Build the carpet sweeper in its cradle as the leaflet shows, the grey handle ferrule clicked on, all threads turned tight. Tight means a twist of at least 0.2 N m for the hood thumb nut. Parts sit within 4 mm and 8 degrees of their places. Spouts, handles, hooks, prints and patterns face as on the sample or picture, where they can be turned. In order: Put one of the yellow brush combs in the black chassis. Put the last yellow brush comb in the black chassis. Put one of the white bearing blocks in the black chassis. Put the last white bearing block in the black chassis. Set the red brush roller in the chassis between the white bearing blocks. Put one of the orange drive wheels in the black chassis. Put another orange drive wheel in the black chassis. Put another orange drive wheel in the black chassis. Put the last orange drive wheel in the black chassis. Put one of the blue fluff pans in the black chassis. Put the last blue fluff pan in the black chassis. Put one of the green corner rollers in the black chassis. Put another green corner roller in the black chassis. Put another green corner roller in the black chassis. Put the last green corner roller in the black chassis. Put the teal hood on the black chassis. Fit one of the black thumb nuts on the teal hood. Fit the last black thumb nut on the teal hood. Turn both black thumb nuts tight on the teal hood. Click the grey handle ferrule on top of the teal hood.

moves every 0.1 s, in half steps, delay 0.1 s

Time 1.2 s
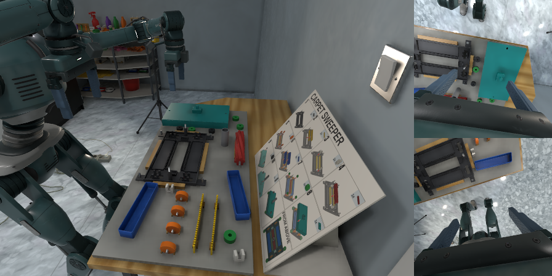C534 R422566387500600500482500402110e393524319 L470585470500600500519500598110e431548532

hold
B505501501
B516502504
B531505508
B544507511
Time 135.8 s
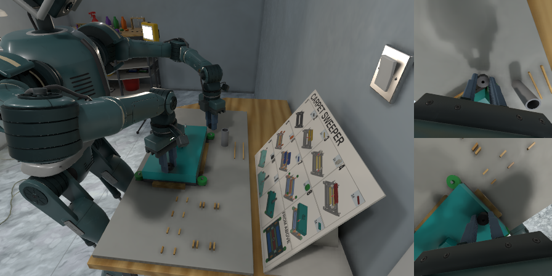C534 R471619388500600500440500420024e443542321 L503623458500600500558500419025e468566525

L440444482500478500500e500470506
L425468478500474500500e499484502
L419488476499474502500e499496502
L429500478499476502500
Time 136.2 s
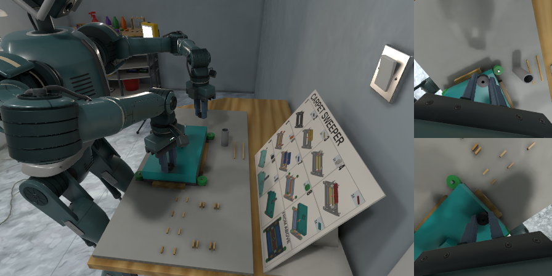C534 R471619388500600500440500420024e443542321 L490611455501600501570500428025e468561527

L444506484501480503500
L467512491
L486518497500496500500
L496514498
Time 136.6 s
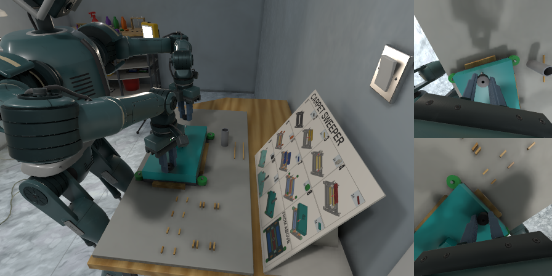C534 R471619388500600500440500420024e443542321 L478612452500600501579500438025e468561526

hold
hold
hold
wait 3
L500510500
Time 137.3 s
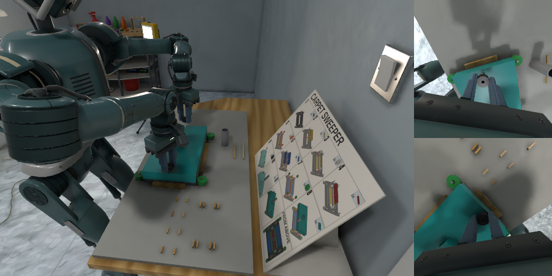C534 R471619388500600501440500420024e443542321 L478614451501600501579500439025e468562526

L500518500
L500518500
L500514500
L500514500
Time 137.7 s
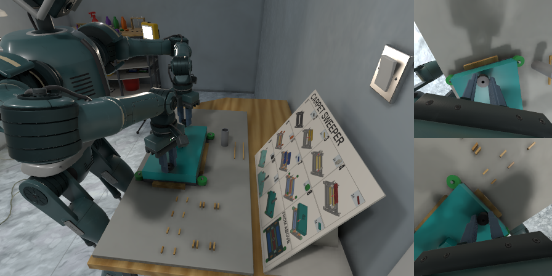C534 R471619388500600501440500420024e443542321 L478616451500600501579500439025e468564526

L499512502
L499508502
hold
hold
R500502500498516499500 L500504500499516502500
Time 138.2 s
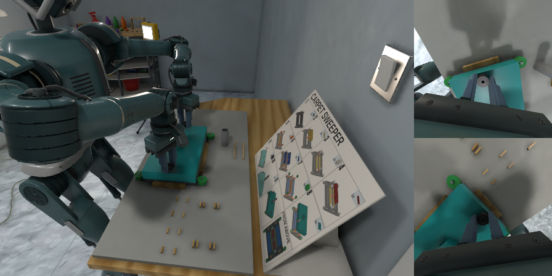C534 R471619388500600501440500420024e443542321 L478619451501600501579500439025e468565526

R500502500498534499500 L500504500499536502500
R500502500500554500500 L500504500500564500500
R500502500499572502500e501492503 L500504500500590500500
R499502502499580502500 L500504500500604500500
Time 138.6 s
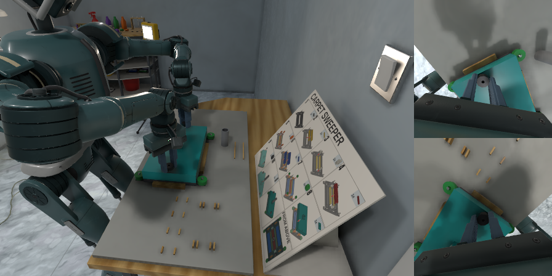C534 R471619388500600500422501437024e443543321 L478619451501600500560500420025e468565526

R499502502499580502500 L500504500500606500500
R499502502499580502500 L500504500500606500500
R499502502499580502500 L500504500500606500500e502490496
R499502502501580503500 L500504500500606500500
